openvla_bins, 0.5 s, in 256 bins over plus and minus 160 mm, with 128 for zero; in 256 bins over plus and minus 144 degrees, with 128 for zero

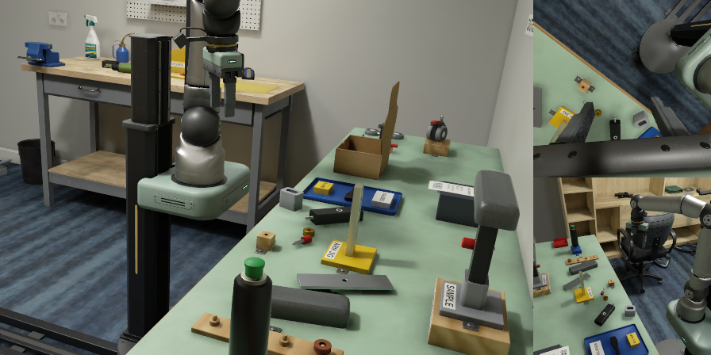R -96 -155 1164, -2 92 38, -43 -36 83, 74. Base. Camera 520, 7 -95 -32

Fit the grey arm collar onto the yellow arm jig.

180 178 197 136 122 116 172 128 128 128
